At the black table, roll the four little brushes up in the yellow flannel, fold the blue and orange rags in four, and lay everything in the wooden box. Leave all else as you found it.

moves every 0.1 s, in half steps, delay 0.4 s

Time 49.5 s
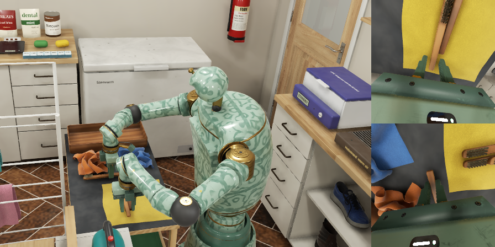C531 R443785610500600500529500404014e459748678 L467782554498600507596500527030e517730498

R510486497500518500500 L489488492497500500500
R515488493499520502500 L480492486
R517488490498524503500 L476494483498500499500
R519488487498528503500 L468494480498500499500
R522490486499530504500 L463494476497500500500
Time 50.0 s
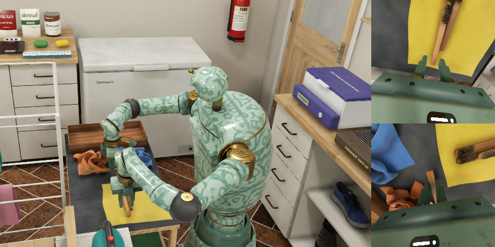C531 R445778609500600500519500402014e457741678 L465776553498600507596500527030e517727498

R524490483498532503500 L460496474496500499500
R527490480498534503500 L458496473
R528492478497536505500 L456496471497500500500
R527492475495536507500e500488480 L458496470497500500500
R527492475495536504500 L458496470
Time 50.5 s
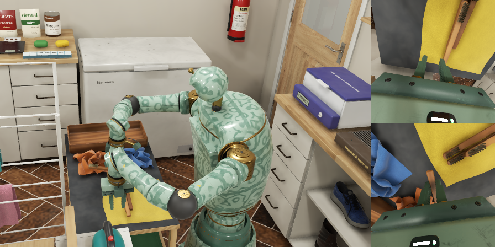C531 R450776606496600499494499400014e456736677 L457775547499600505596499527030e514726500

R526494474495536504500 L460496474496500502500
R523496475494534505500 L463496476494500501500
R523496472494532505500 L468496480
R518496471495532504500 L474498484
R516496470495530504500 L482498487
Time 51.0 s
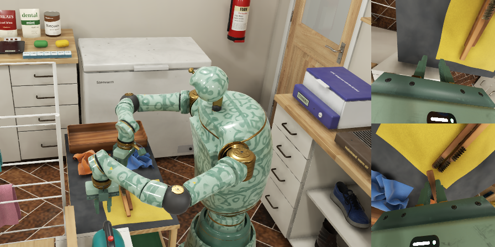C531 R457774600492600498461495408014e456732672 L445774539500600503596499527030e510725505

R515498469495528504500 L490498493
R513500465494526505500
R513502460492528504500
R516502457492528504500
R515502454492528504500
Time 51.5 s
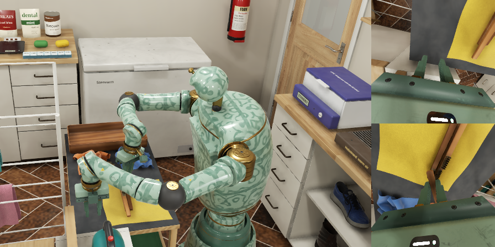C531 R462773592487599497436489424014e456727665 L438773535501600501596499527030e505725510

R516504453492528504500
R515506452492526504500
R515506452492524504500
R516506453492524504500e518502454
R517506456493522503500e519504457
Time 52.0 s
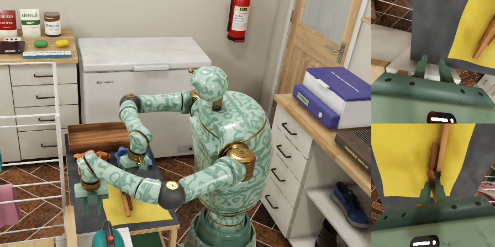C531 R465774581482598495419482444014e458724655 L438773535500600501596500527030e505725510

R513506460495518504500e519504460
R511506464495516504500
R510508468496512502500
R510508475497508500500
R508506481497506500500
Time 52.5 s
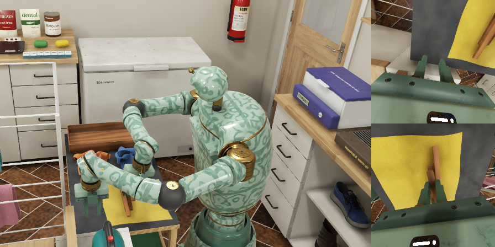C531 R469776568477597494409477465014e463723642 L438773535500600501596500527030e505725510

R505506486
R504508488
R503508490498502499500
R503506492
R502504494
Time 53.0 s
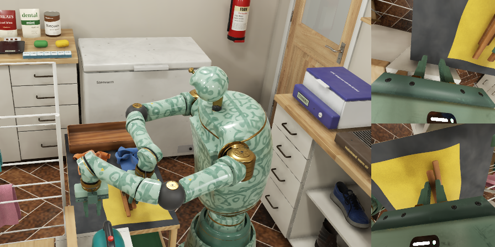C531 R471779560475597493407474474014e467724634 L438773535500600501596500527030e505725510

hold
hold
hold
R502500501
R500502500
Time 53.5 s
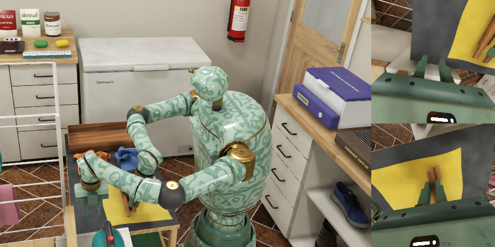C531 R471781558476597493407475475014e468726632 L438773535500600501596500527030e505725510

R500504500
R503506500
R503508500
R500508500
R499506502
R500504503
R502504501
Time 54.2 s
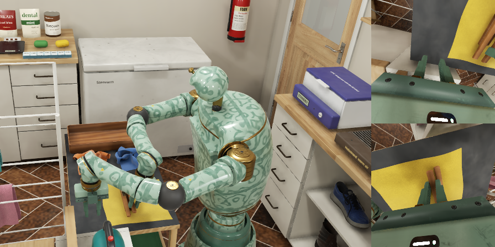C531 R471782558476597493406475475014e469727632 L438773535500600501596500527030e505725510

hold
hold
R500500500
hold
hold
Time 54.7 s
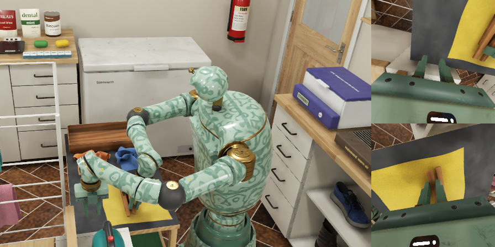C531 R471784558476597493406475475014e469728632 L438773535500600501596500527030e505725510

R502498501502500501510
R502498501502500501508
hold
hold
hold
hold
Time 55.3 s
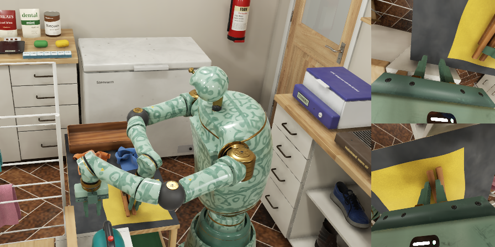C531 R471784558476597493407475475015e469728632 L438773535500600501596500527030e505725510

R502490501498500499508 L502500501
R503480502500500497500 L503500502
R503472502501500496500 L505500503
R503470502502498497500 L508502503
R503474502502498497500 L508502503
R502482504502500494500 L507502505
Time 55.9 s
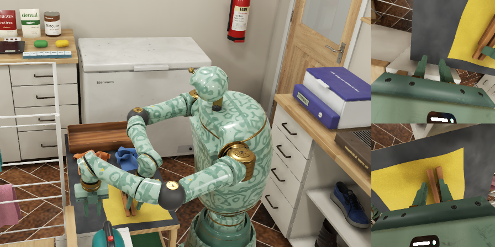C531 R471782558476597493406475475030e469727632 L438774535500600501596500527030e505725510

R496490509502500494500 L508502506
R487496518502500494500 L508504506
R481498530502500494500 L509504504
R473500542502500494500 L509504504
R466500552503500492500 L511504505
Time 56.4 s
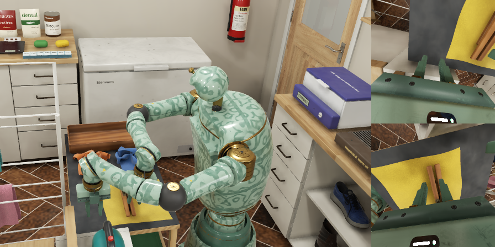C531 R472777559480598495406480474030e468723632 L439774536500600501596500527030e506726509

R459500557503500492500 L513506506498500499500
R457500560503498492500 L514508508
R457500560503498492500 L516510509
R457500557503500492500 L517510510
R460500553502500494500 L519512508
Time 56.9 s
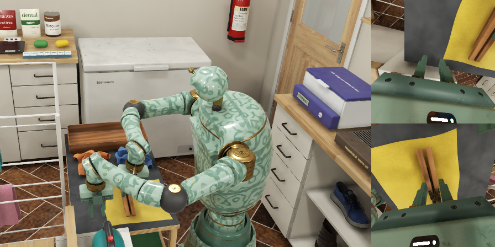C531 R464776569487599496405486473030e463724641 L442776537500600500596500527030e507726507

R464498543502500494500 L519514508
R467500536503500495500 L520514510
R474506526503502495500 L520514510
R479510519 L520514510
R478516517501500496500e497522510 L519512508
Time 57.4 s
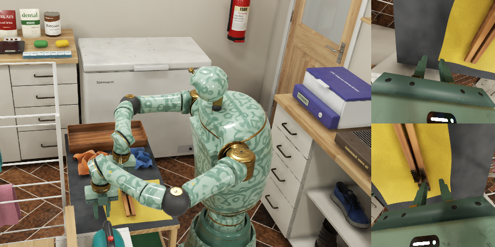C531 R453777584493600498404493472030e458725656 L446779539500600500596500527030e509728505

R480522515 L519512508
R482526512502500497500 L515512506
R484526508502500497500 L514510505
R487522508 L513508506
R490516507 L508506506
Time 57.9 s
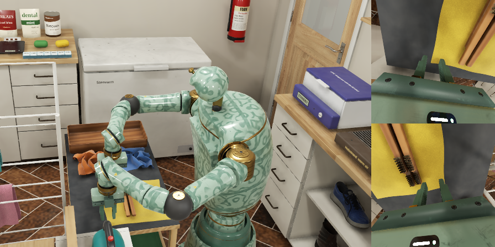C531 R446780590498600499404498472030e457728662 L451783542500600500596500527030e511730503

R495508504500500500500 L505502503
hold
hold
hold
R502502501 L502500501
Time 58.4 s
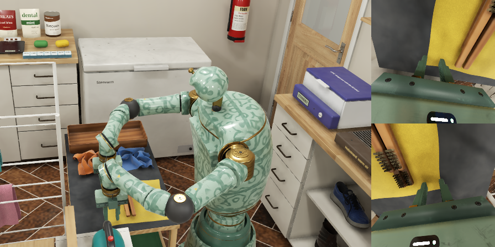C531 R442786593500600500404500472030e457733663 L453786543500600500596500527030e513731502

R502504501 L502504501
R502506501 L502508501
R502508501 L500508500
R502508501 L500508500
R500508500 L502508501
R500506500 L502506501
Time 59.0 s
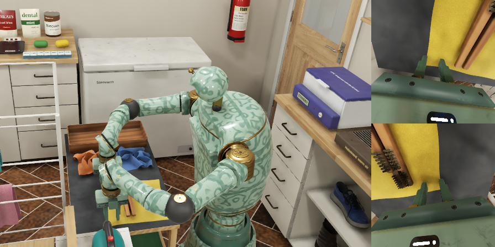C531 R442786593500600500404500472030e457734663 L454786543500600500596500527030e513732502

R502504501 L502506501
hold
hold
R504504501500500500495 L506504502501500498495
R506502502 L509502501
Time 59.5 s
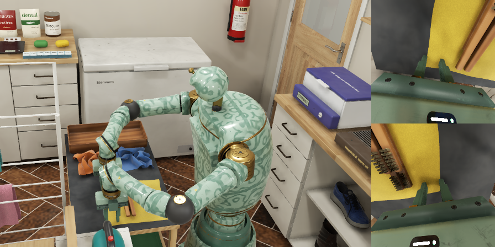C531 R442788593500600500404500472030e457735663 L454788543500600500596500527030e513733502

R508502503500500500495 L510502503501500498495
R509502501 L510502503
R509502501500500500495 L508502503500500500495
R509502501 L508502503
R506502502500500500495 L506502502501500498495
hold
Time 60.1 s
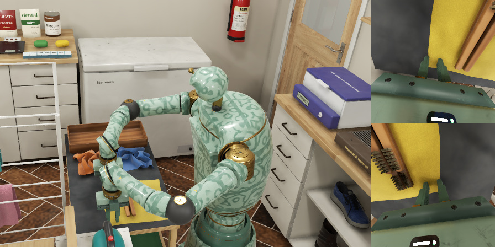C531 R443788593500600500404500472020e457735663 L455788543500600500596500527021e514733501

R502502501501500498497 L503502500500500500497
hold
R500502500500500500497 L503502500501500498497
hold
hold
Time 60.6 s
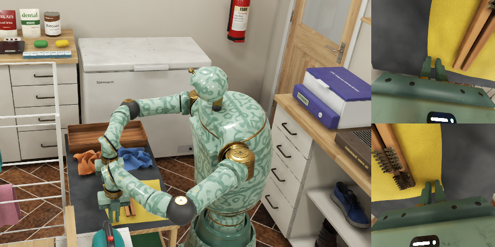C531 R444788593499600500404499472010e457735664 L455788544500600500596500527012e514733501

R502498501501500498540 L501498498498500499540
R500494503501500498540 L501494498500500497540
R499490502500500497539 L500490497500500497529
R499490502 L500490497501500498500
R499494502501500498500 L500494497501500498500
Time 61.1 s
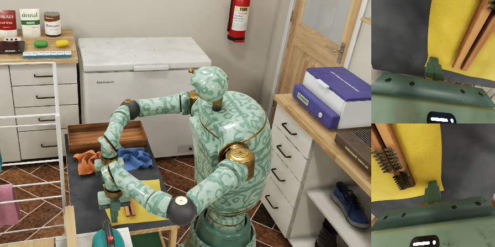C531 R444788593500600500404500472000e457735664 L456788544500600501596500527003e514733501

R496498502502500497500 L498498496
R494498501 L497498498500500497500
R496498502500500497500 L498498499501500496500
R499500502 L498498499
R499500502501500498500
